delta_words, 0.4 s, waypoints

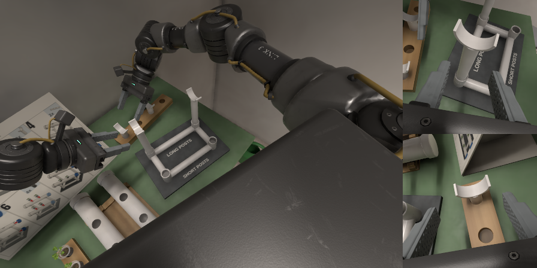R -269 532 420, -44 68 -58, -79 0 61, 78. L -231 445 248, 53 62 58, 74 0 -67, 48. Base. Head -33 59. Camera 662, 0 85 52, 100 0 0

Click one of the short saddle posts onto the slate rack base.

R left 20 down 16 near 13 ccw 4 L right 0 B500500500
